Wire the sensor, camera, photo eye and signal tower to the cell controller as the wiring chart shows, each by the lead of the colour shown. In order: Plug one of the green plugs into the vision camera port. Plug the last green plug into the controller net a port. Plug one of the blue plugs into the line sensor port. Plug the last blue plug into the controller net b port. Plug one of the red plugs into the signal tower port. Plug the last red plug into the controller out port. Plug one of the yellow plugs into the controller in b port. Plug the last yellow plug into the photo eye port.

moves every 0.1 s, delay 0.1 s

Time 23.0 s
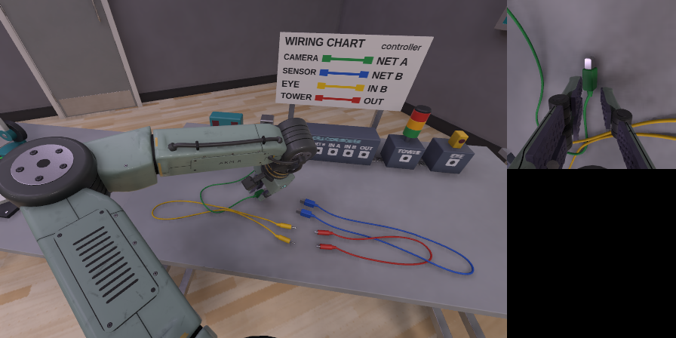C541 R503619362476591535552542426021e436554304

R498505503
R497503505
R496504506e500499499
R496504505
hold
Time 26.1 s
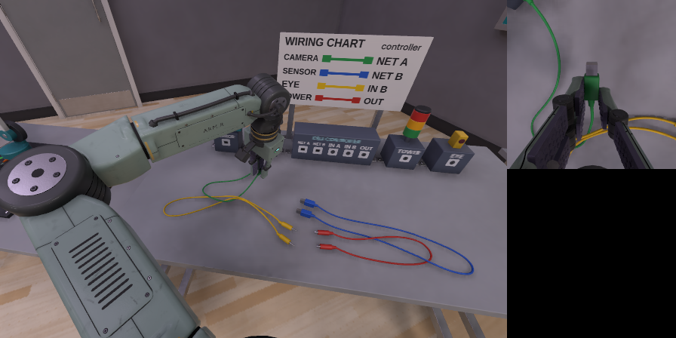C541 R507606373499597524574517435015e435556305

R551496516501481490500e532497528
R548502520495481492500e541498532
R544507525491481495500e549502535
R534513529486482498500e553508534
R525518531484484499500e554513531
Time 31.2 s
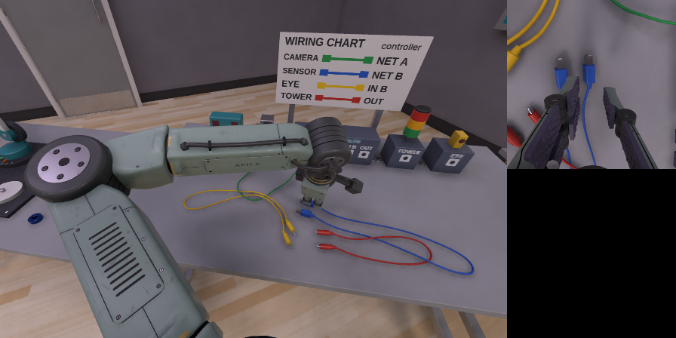C541 R539612350518591538539458582027e440556309

hold
R500500500
R500503501500500500494
R502514505
R504525509
R502524507
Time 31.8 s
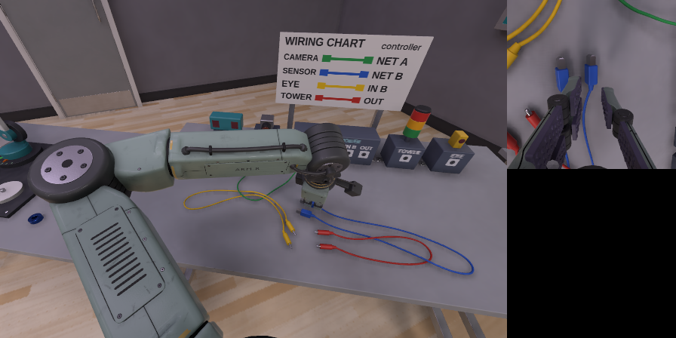C541 R539614351518590539538457582021e440558310

R501514503
R501505502
R502502504e503498502
R503503506499500500500e504498503
R503503506
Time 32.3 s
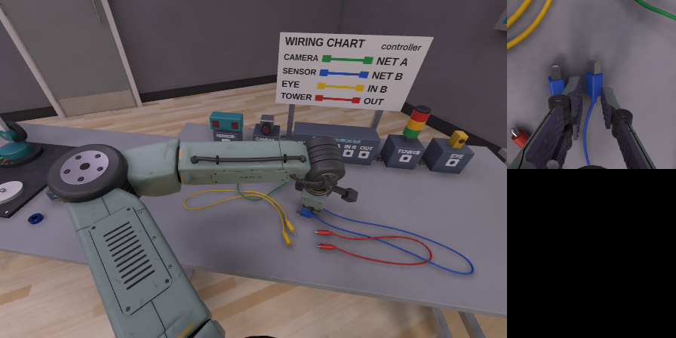C541 R541621354518590539538457582021e441562312

R502503504
hold
R500502500500500500494
hold
hold
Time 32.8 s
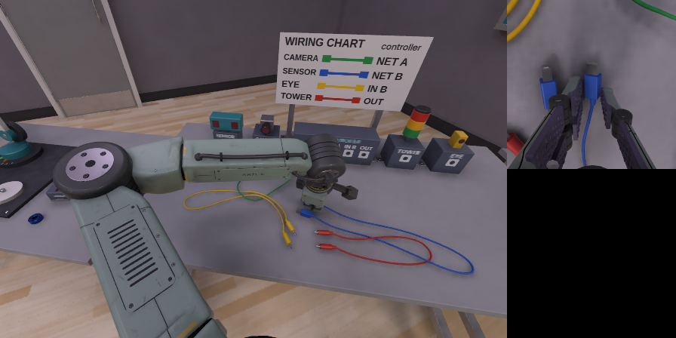C541 R541622355518591538538458582021e442562313

hold
R501501502496500502500
R502502504489500505500
R503502506484500507500
R503502507482500508500
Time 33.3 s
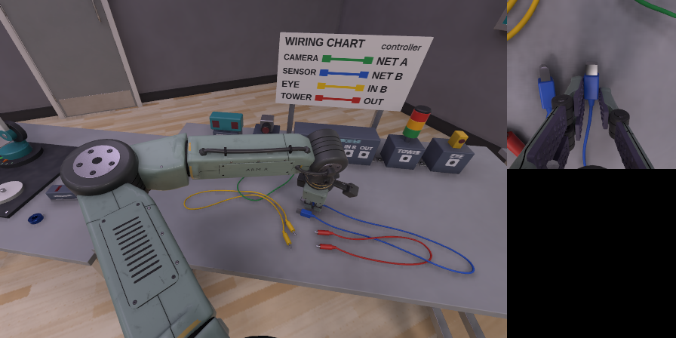C541 R542622356515594532539465585016e445561315

R503502506486500506500
R502501503493500503500
hold
hold
R500501500500500500492
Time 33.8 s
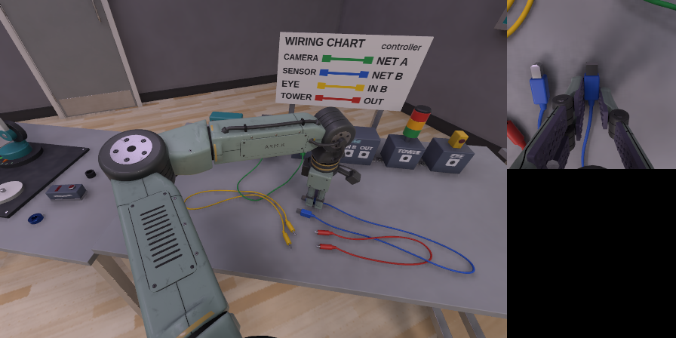C541 R543622358506599513541486590016e453561321

R500501500500500500492
R500501500500500500492
hold
hold
hold
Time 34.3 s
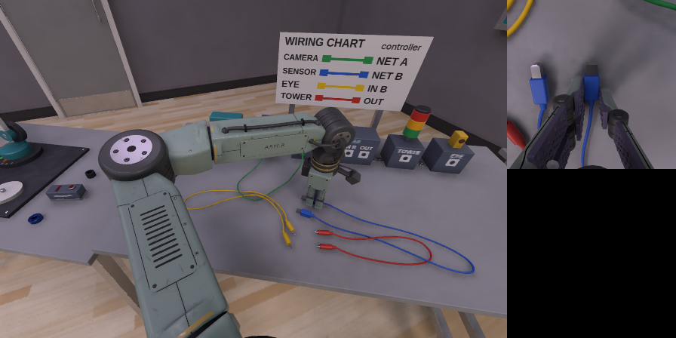C541 R543623358506599513541486590015e453561321

hold
hold
R500487502502502500500e500491497
R499474505504506500500e499486495
R492464513508512501500e492484490
R482464520512517501500e484488485
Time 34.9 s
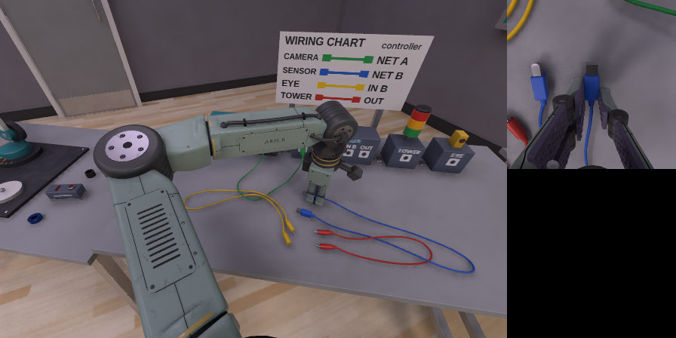C541 R543617359507599515545483588015e453558320

R468474523514519503500e475494479
R457484523514519506500e469500475
R451492523512519509500e470501474
R449494522510518511500e474501475
R450496520506518512500e478502478
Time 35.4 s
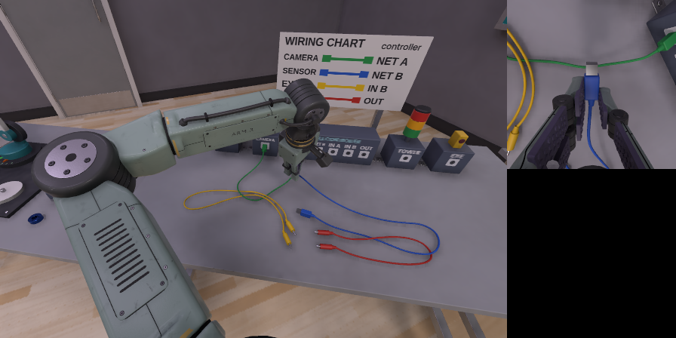C541 R525605371508593535573471562015e440556309

R449497520504518513500e482502480
R449499521502518513500e485503483
R449500522500518513500e488502486
R451501523496518511500e494502493
R452503524493519510500e499504500
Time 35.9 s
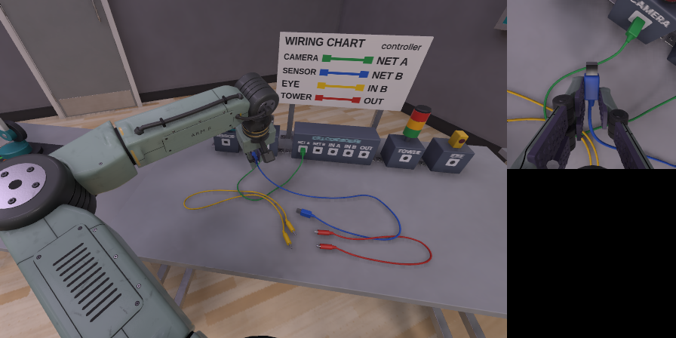C541 R498604382500592539594486532015e430557299

R454506527488520508500e506507511
R459509530485519506500e515507522
R467512532483518503500
R478515531483516501500
R488516529485514500500
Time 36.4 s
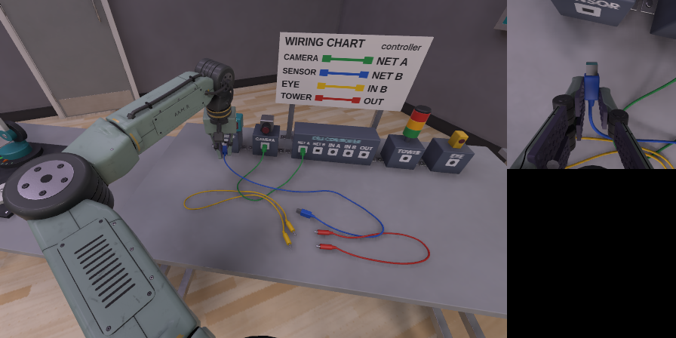C541 R476607397500598518600500499015e435561306

R497514523490510500500
R501508512495505500500
R501502504
hold
hold
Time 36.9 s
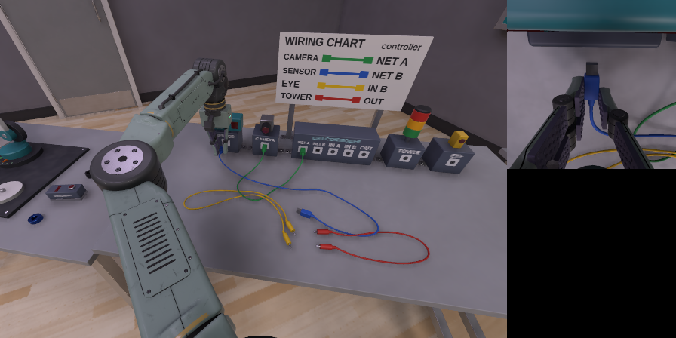C541 R473613406502600501599498484015e449565319

R502501506499500501500
R504501512
R504501513
R502500510
R501500510
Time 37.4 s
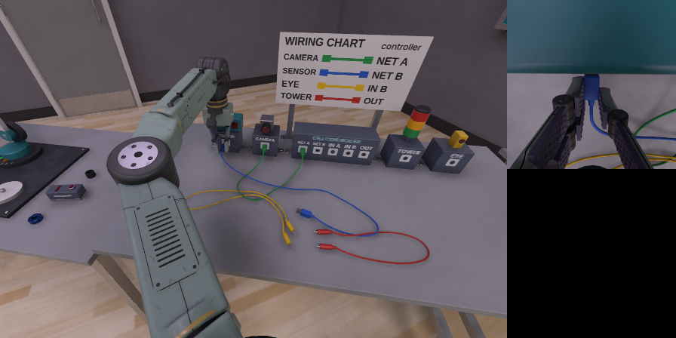C541 R474613410502600500599498484015e455566323

R502500511
R502500512
R502500512
hold
hold
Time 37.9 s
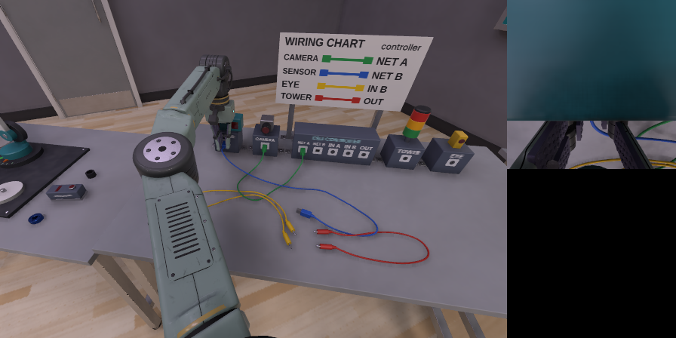C541 R474613414501600498599498484015e463566327

R501500503
R500500499
R500500498
hold
hold
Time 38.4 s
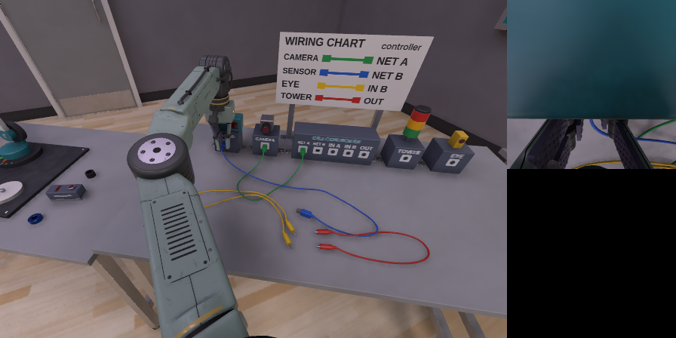C541 R474613414501600500599499485015e460566325

R500500499499500500515
R500500499499500500512
R500500499500500500500
hold
R500500500
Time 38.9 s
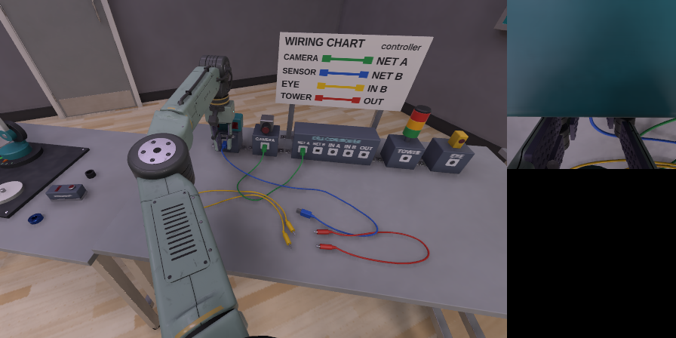C541 R474613414501600500599499485027e460566326

hold
hold
R499489496503498500500e488490491
R498479490507495500500
R496475483512490500500
R496479478516485500500
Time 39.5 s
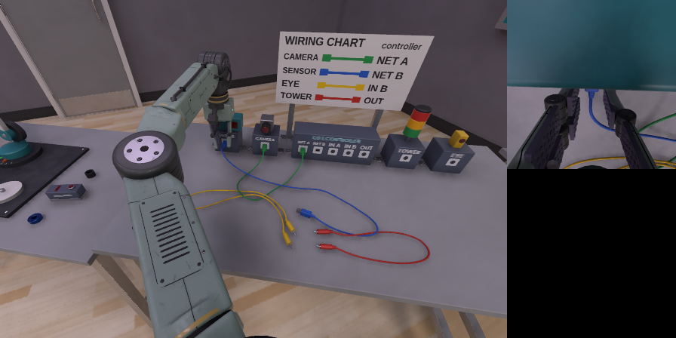C541 R474609412501600505599500488027e454563322

R494486469518481499500
R493492459518478498500e448490442
R492496451515476496500e456491442
R492499447511474495500e465492445
R492501444506473492500e473495450
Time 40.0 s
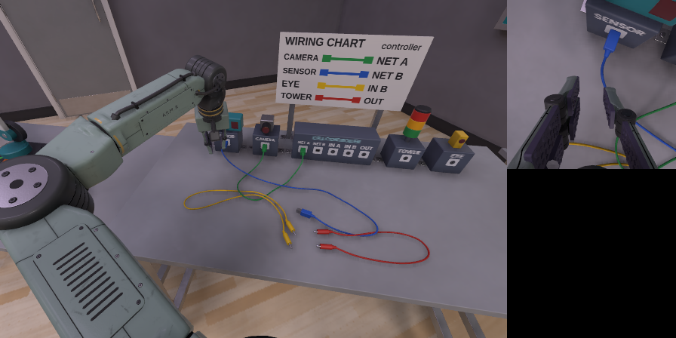C541 R470602394495594534597497522027e428557296

R492502444501473489500e478497453
R491502443498474486500e480504454
R491503443497475482500e481510451
R492504444497476478500e480520444
R493504447498477475500e482529439
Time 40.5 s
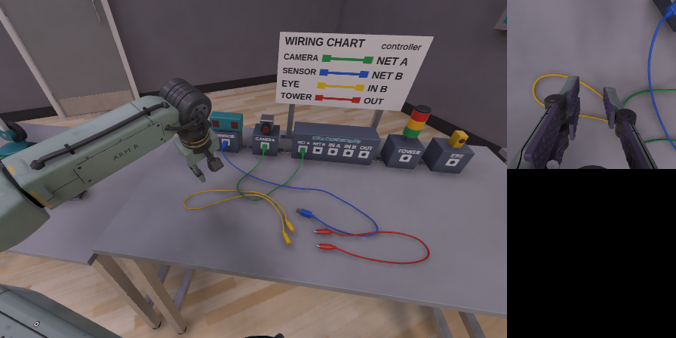C541 R466603365498593536574478564027e415557270

R494503456500482477500e488530443
R496502467501488482500
R498501481500494490500
hold
hold
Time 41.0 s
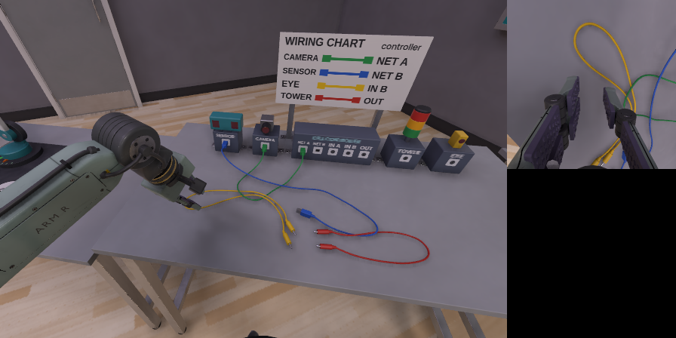C541 R463604344519591538542458580027e410570244

hold
hold
B500498500
B500493500
R500500500 B500487500
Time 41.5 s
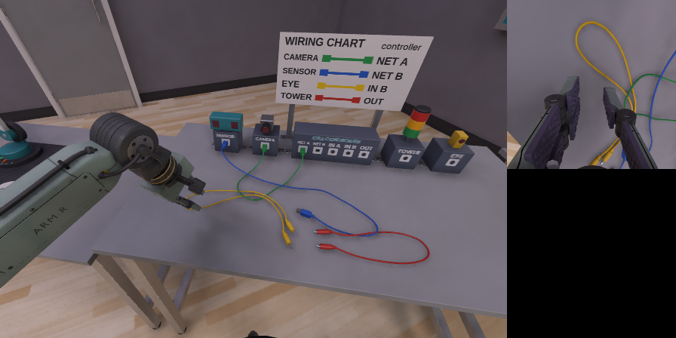C541 R463604344519591537542458580027e410570244

B500481500
B500476500
B500472500
B499469500
B499464500
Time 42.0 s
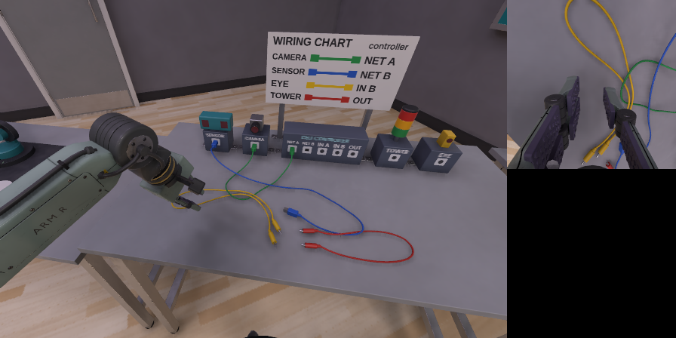C541 R463604344519591537542458580027e409570244

B500461500
B500459500
B500458500
B499457500
B499457500
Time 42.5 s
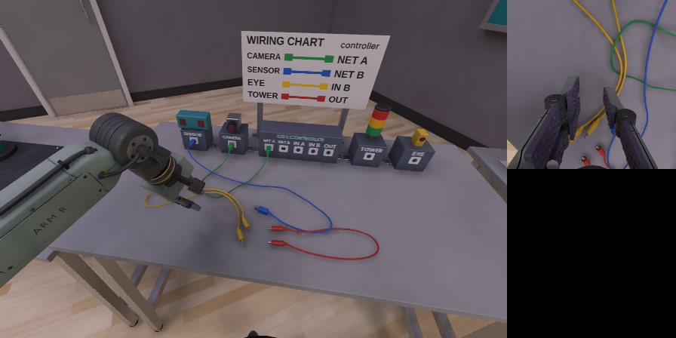C541 R463604344519591537542458580027e410570244

B499457500
B500458500
B500461500
B500464500
B500467500
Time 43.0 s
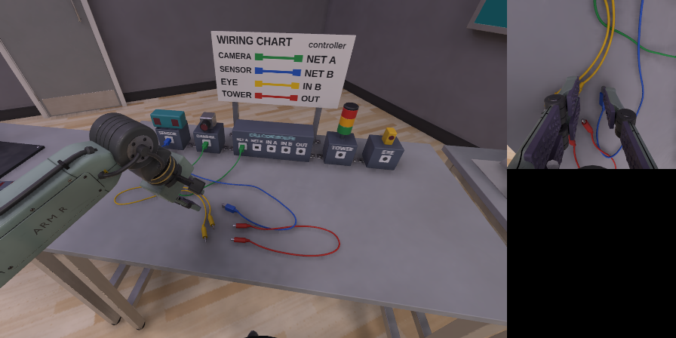C541 R463604344519591537542458580027e409570244

B500471500
B500475500
B499480500
B499485500
B500490500
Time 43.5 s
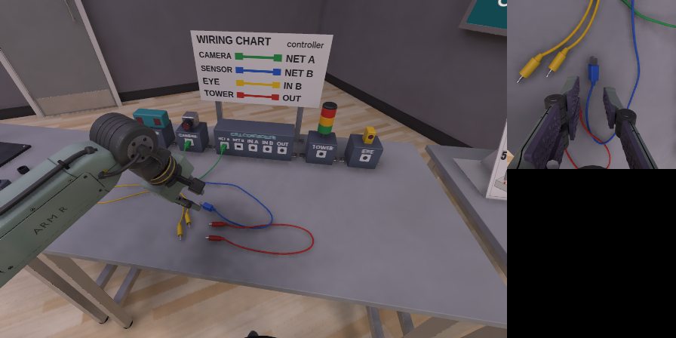C541 R463604344519591537542458580027e409570244

hold
hold
hold
hold
hold
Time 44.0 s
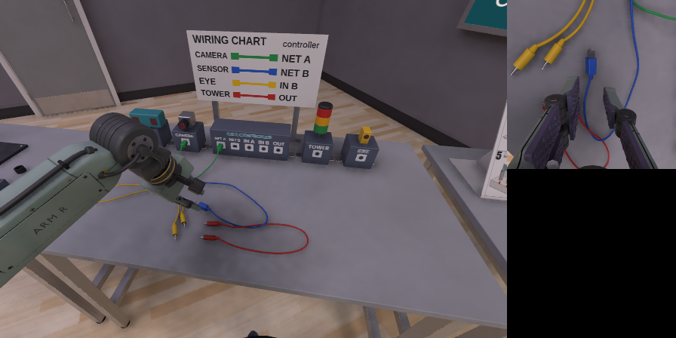C541 R463604344519591537542458580027e410570244

R501508503500500500494
R502517506
R504526510
R504528511
R504526510e499510508
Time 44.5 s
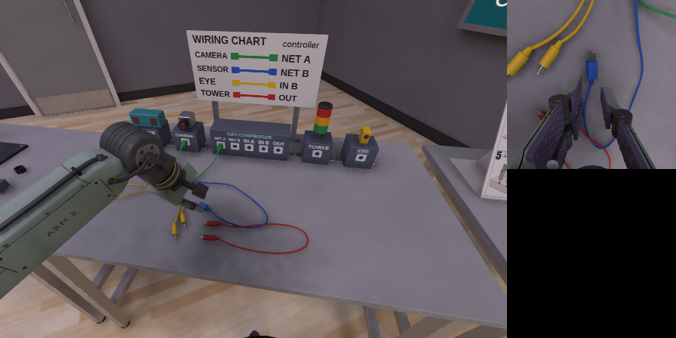C541 R464611347519591537542458581021e409574246

R504521508e499508506
R502514504e500506504
R501510502e500504502
R501505503e500502503
R502502505e500499505
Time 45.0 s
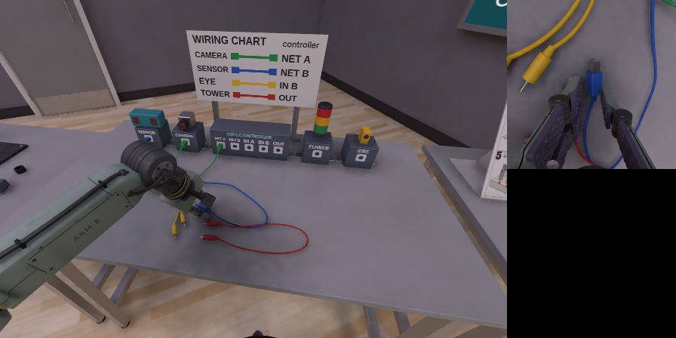C541 R465621350519591537542458580021e409578250

R503503506
R503504506
hold
hold
hold
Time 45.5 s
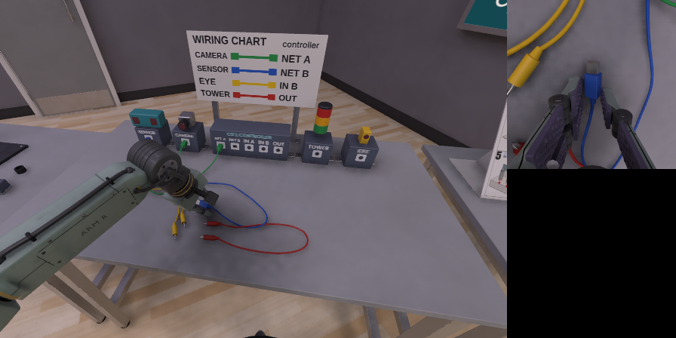C541 R467622353519591537542458580021e409577253

R500502501500500500494
hold
hold
hold
hold
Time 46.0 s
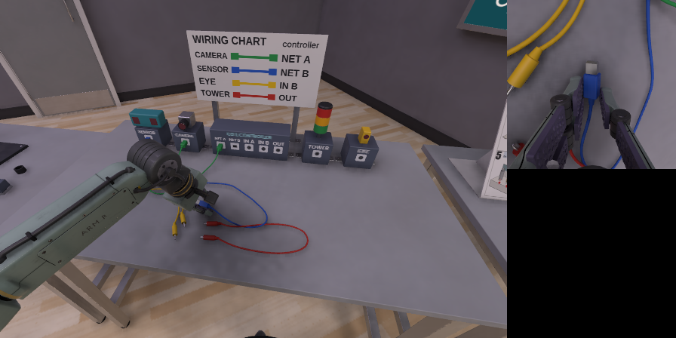C541 R467622353519591537542458580018e409578253

hold
R501501501496500502500
R502502504489500505500
R503503506484500508500
R504502507483500509500
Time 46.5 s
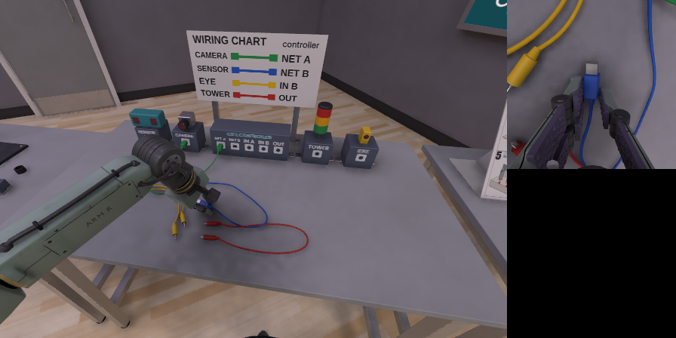C541 R467622353516594531543465583016e410574258

R503501506486500507492
R502501503493500504484
hold
hold
hold
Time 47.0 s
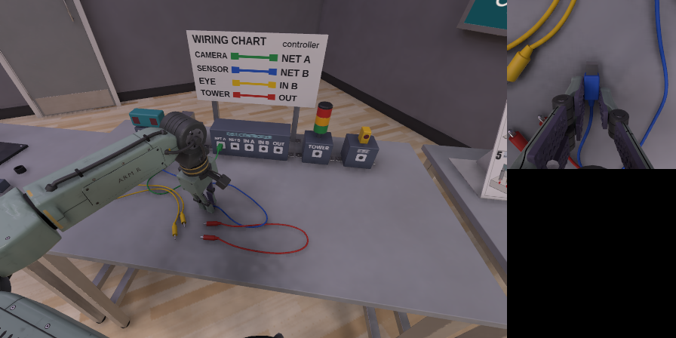C541 R468622356506599513546486588015e414566273

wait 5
R499501500
hold
hold
R500488503501504502500e502490501
R500473506503510504500e504483502
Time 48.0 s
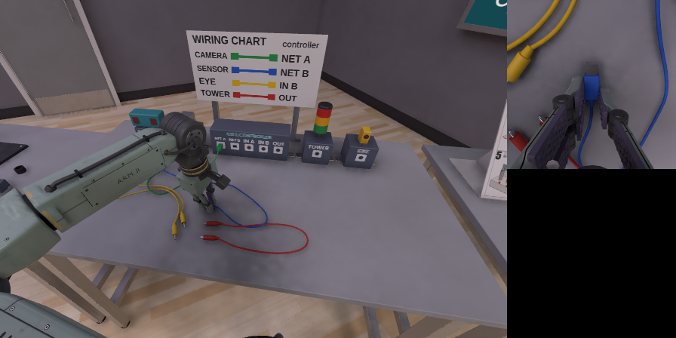C541 R468622356507599513546485588015e414567272

R503462516506520508500e508479510
R507461527509529512500e511481518
R513470540508534513500e515486530
R516483547505534511500e519493539
R518495551501535509500e523501546
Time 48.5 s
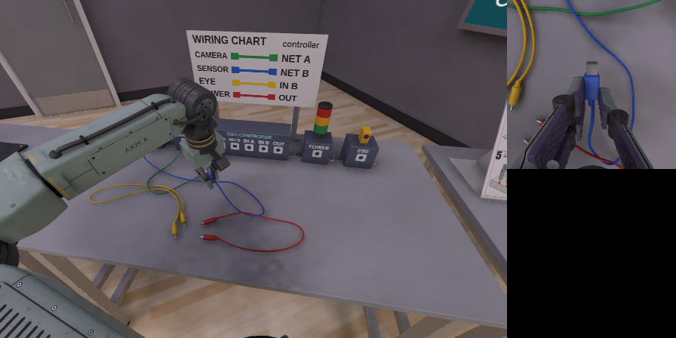C541 R471606367499597523579487560015e419557280

R518504552497535507500e528506550
R515513550491534504500e534512554
R512518547486533503500e542514556
R508520538487526502500e541513547
R506517528489519500500e536511536
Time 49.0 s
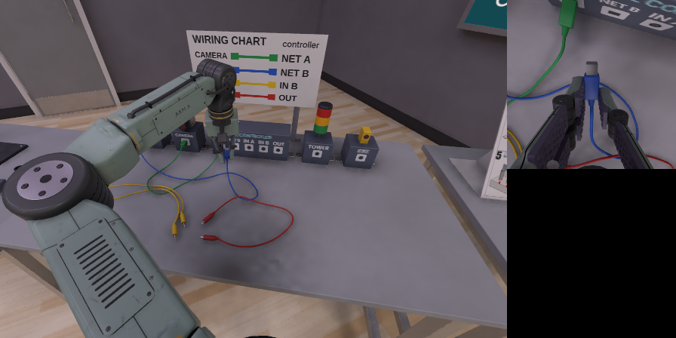C541 R479608393501599512600499502015e436561307

R502510514495510500500
hold
R500501500
hold
hold
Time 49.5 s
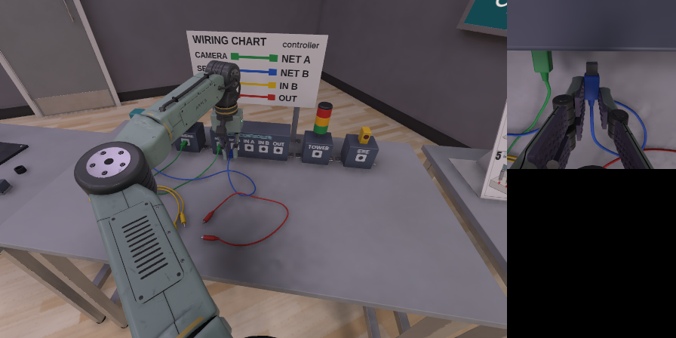C541 R481613400502600502599499484015e446564317

hold
R500501506499499500500
R501502511
R502502511499500501500
R502500509
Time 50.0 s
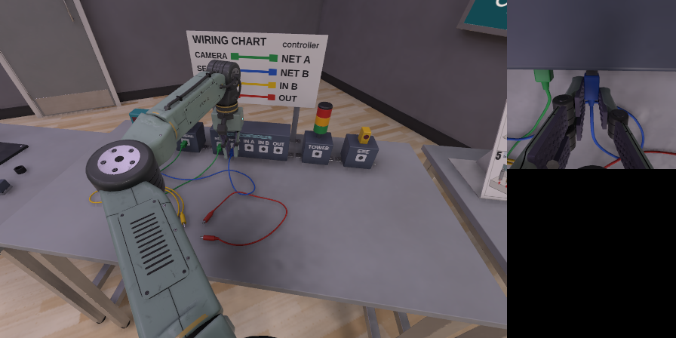C541 R482614403502600500599498485015e448565318

R501499510
R501500511
R501501512
R502501511
R501501509
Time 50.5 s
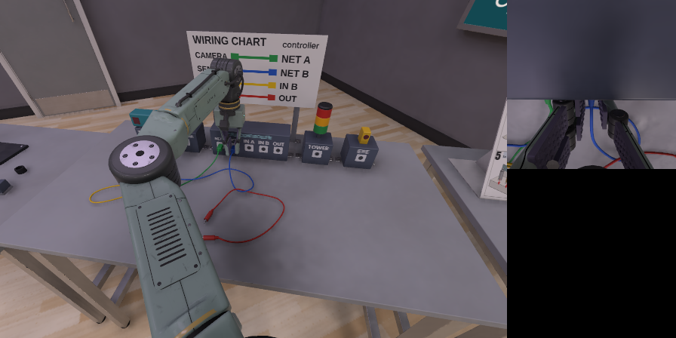C541 R482613408501600499599499484015e454565323

hold
R500501502
R500501499
R499501498
hold
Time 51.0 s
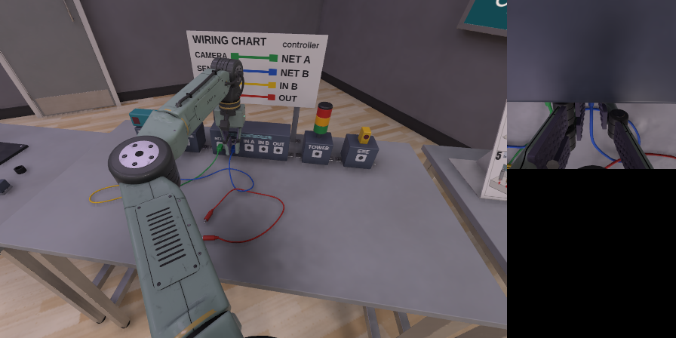C541 R482613407501600500599499485015e454565322

hold
R500500499500500500514
R500500499500500500512
hold
hold
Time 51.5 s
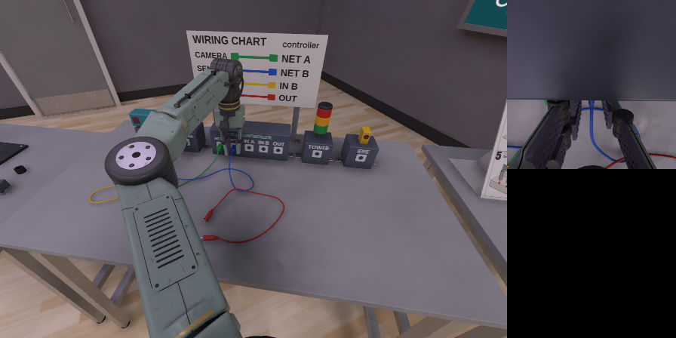C541 R482613407501600501599499485026e453565322

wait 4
R500499500
hold
hold
hold
R499491497503504501500
R499482493507510502500e483486485
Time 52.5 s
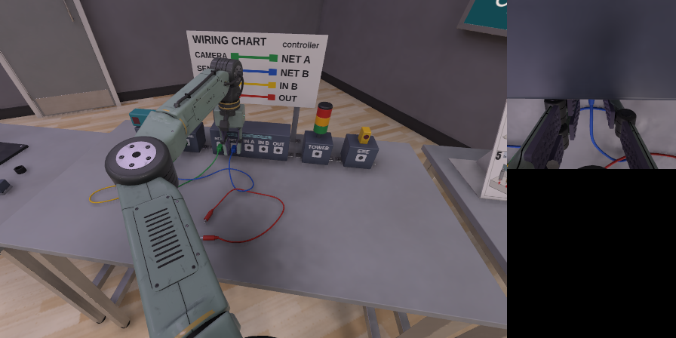C541 R482613407501600501599499485027e453565322

R498479490513518504500
R497484489516525506500
R497487487517529508500
R497489484516532511500e467494465
R496491480513533513500e472494467
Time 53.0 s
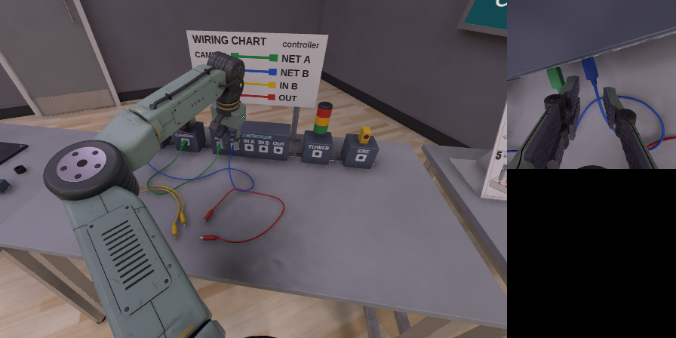C541 R481605402496597525587515453027e439560310

R496494478509534514500e476495469
R496498478504533514500
R496500477499533515500
R496500476497533515500
R496500476496533515500e491495483
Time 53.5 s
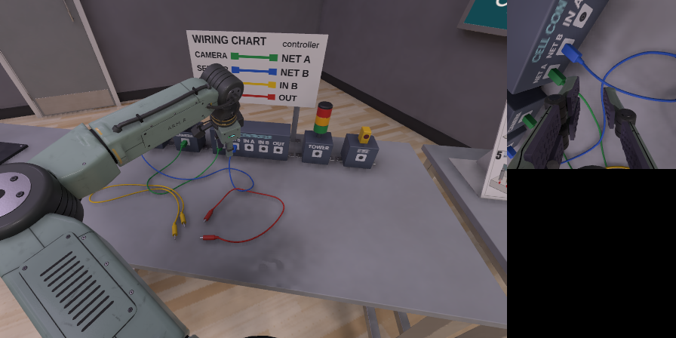C541 R479602391494591541537541417027e427558295

R496502477496533515500e492494483
R496502477496533515500e492496484
R495502476496533515500e492497483
R496501477496532515500
R496502477496533515500
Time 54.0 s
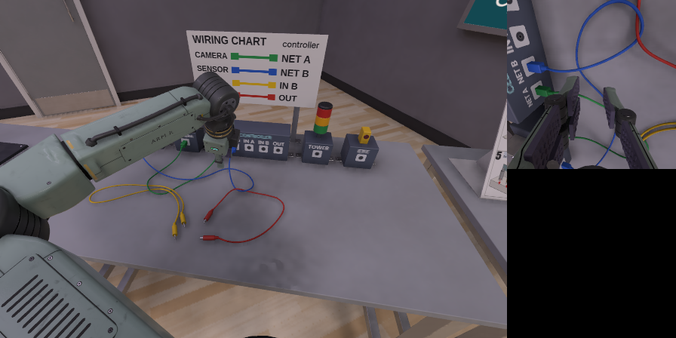C541 R477602378493591540472537411027e422556285

R496503477495533514500
R495503477495533514500e493499483
R496503477495533514500e494497483
R496504477494533514500e495499485
R496506477492533513500e496501488
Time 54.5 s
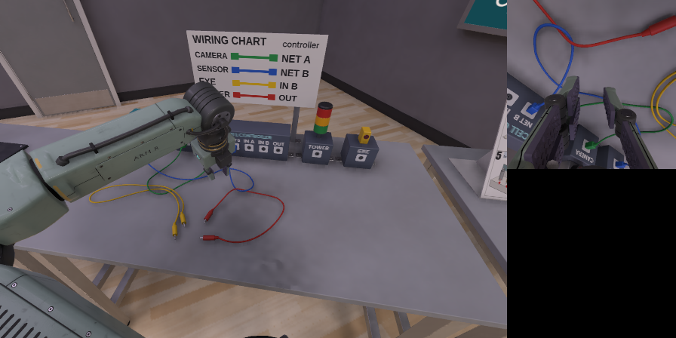C541 R474604366492592538419516444027e418556276

R496508477488533511500e497502493
R496509477484534510500e499501499
R496511479481534508500e501502506
R496513481480534506500e502504510
R496516486482529503500e502508512
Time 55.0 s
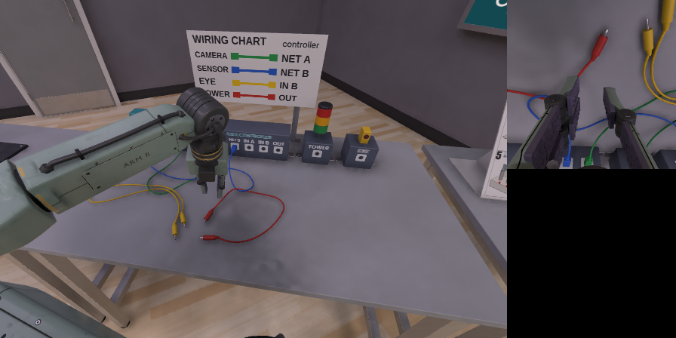C541 R472608354492598521400492502027e417557274

R498516491486521501500e502509512
R499510495492512500500
R500503499
hold
hold
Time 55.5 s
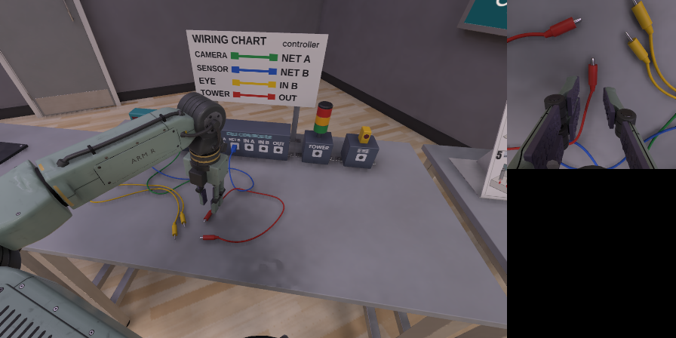C541 R471613349494600503407493537027e418560278

R498510501500500501492
R497518501
R498519501
R498514500
R499510500
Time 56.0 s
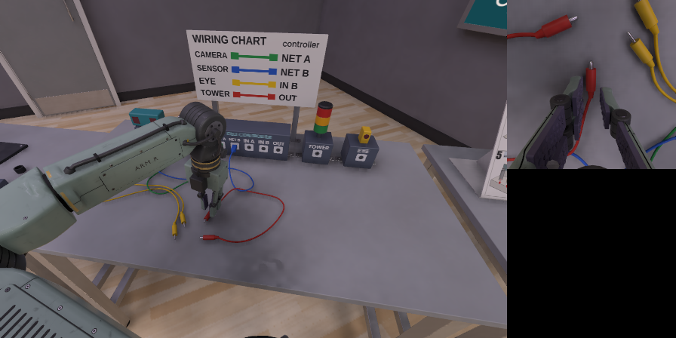C541 R470619350493600502407493537019e417563278

R499507500e500501500
Re500497499
R500501500
hold
R500500500500500500481
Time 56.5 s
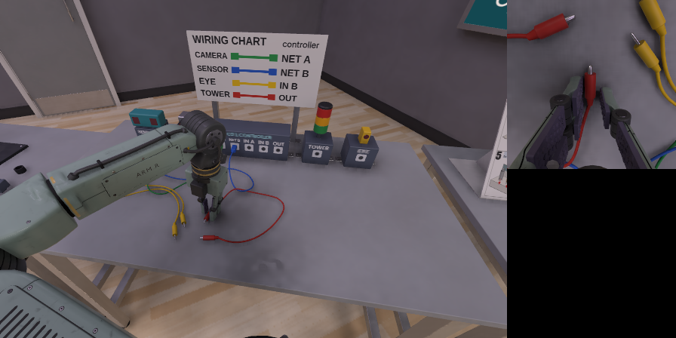C541 R470623350493600503407492537019e417564278

R500500500
hold
hold
hold
hold
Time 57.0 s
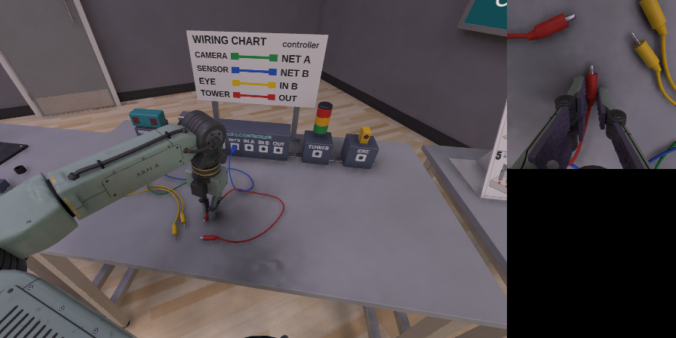C541 R470623350493600503407492537011e417564278

hold
hold
R500487502503495499500
R501474505507488498500
R504468509513478497500
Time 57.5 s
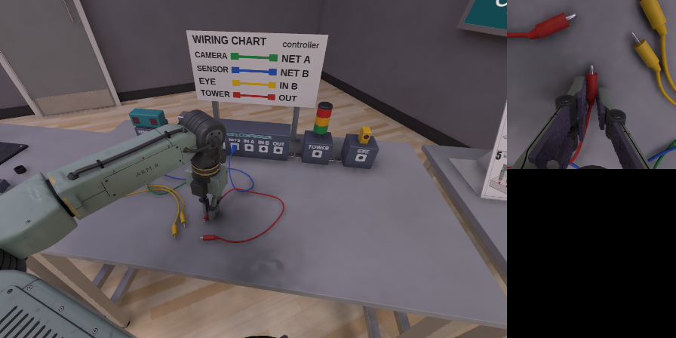C541 R470621350493600504406492534011e417563277

R508470512518470496500e499486487
R517476514519466494500e501486492
R526484514517466491500e504489502
R532491514514466489500e506493512
R534493514511466487500e509493519
